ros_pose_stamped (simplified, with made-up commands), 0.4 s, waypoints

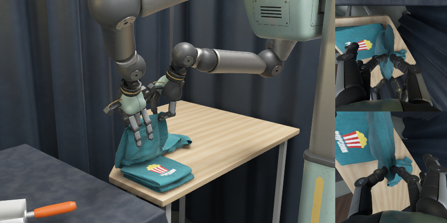R 436 131 941, 42 4 -91, 91 -4 42, 2, tips 0 -14 143, 23 77 145, 0 6 147, -23 78 145. L 439 261 939, 39 -31 -87, 91 -4 42, 3, tips 0 5 144, 23 -78 145, 0 -15 146, -23 -78 145. Base. Camera -459 1121 1353, 62 -73 -29, -76 -65 1
right_pose: {position: {x: 0.4360, y: 0.1306, z: 0.9408}, orientation: {x: 0.700, y: 0.680, z: 0.171, w: 0.135}}
right_gripper: {position: 0.0024}
right_thumb: {thumb_x: 0.0000, thumb_y: -0.0144, thumb_z: 0.1426}
right_index: {index_x: 0.0230, index_y: 0.0773, index_z: 0.1451}
right_middle: {middle_x: 0.0000, middle_y: 0.0057, middle_z: 0.1465}
right_ring: {ring_x: -0.0230, ring_y: 0.0779, ring_z: 0.1452}
left_pose: {position: {x: 0.4392, y: 0.2613, z: 0.9391}, orientation: {x: 0.719, y: 0.645, z: 0.041, w: 0.254}}
left_gripper: {position: 0.0026}
left_thumb: {thumb_x: 0.0000, thumb_y: 0.0048, thumb_z: 0.1444}
left_index: {index_x: 0.0230, index_y: -0.0779, index_z: 0.1454}
left_middle: {middle_x: 0.0000, middle_y: -0.0154, middle_z: 0.1463}
left_ring: {ring_x: -0.0230, ring_y: -0.0777, ring_z: 0.1454}
base: {forward: 0.0000, left: 0.0000, turn_left: 0.000}

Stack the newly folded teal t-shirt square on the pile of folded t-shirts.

right_pose: {position: {x: 0.3325, y: 0.1341, z: 0.8488}, orientation: {x: 0.686, y: 0.667, z: 0.239, w: 0.162}}
right_gripper: {position: 0.0000}
right_thumb: {thumb_x: 0.0000, thumb_y: 0.0092, thumb_z: 0.1306}
right_index: {index_x: 0.0230, index_y: 0.0774, index_z: 0.1451}
right_middle: {middle_x: 0.0000, middle_y: -0.0331, middle_z: 0.1179}
right_ring: {ring_x: -0.0230, ring_y: 0.0775, ring_z: 0.1454}
left_pose: {position: {x: 0.3358, y: 0.2645, z: 0.8469}, orientation: {x: 0.713, y: 0.623, z: 0.093, w: 0.307}}
left_gripper: {position: 0.0000}
left_thumb: {thumb_x: 0.0000, thumb_y: -0.0074, thumb_z: 0.1379}
left_index: {index_x: 0.0230, index_y: -0.0778, index_z: 0.1455}
left_middle: {middle_x: 0.0000, middle_y: 0.0051, middle_z: 0.1375}
left_ring: {ring_x: -0.0230, ring_y: -0.0776, ring_z: 0.1455}
